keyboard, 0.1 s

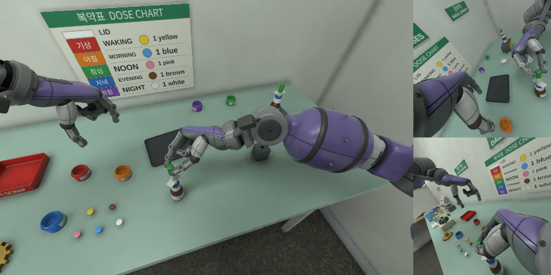R -77 325 214, -63 53 -56, -67 0 75, 4, tips 15 33 124, 16 57 125, 6 46 63, -10 43 56. L -240 269 276, 0 100 0, -50 0 -86, 47, tips 15 -4 125, 15 -89 125, 6 -44 74, -10 -40 66. Base. Head -16 47. Camera 1322, 0 73 68, 100 0 0

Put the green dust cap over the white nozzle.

R> d1 f1 x4 L> x1
